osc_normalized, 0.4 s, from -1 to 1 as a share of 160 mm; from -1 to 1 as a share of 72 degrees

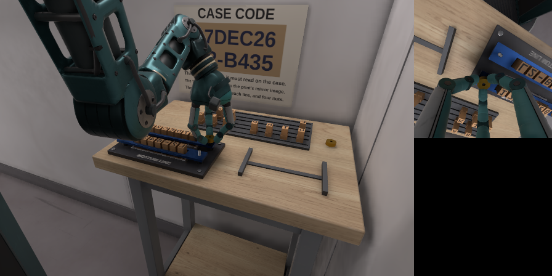R 333 205 50, -1 -1 -100, -65 76 0, 20, tips 0 -17 152, 16 9 152, -16 9 151. Base. Camera 114 -286 354, 34 80 -50, 92 -40 -1

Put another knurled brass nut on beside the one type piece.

[-0.003, 0.000, 0.001, 0.002, 0.006, -0.007, 0.67, 0.000, -0.061, 0.020, 0.077, 0.055, 0.035, -0.076, 0.044, 0.031, 0.000, 0.000, 0.000]
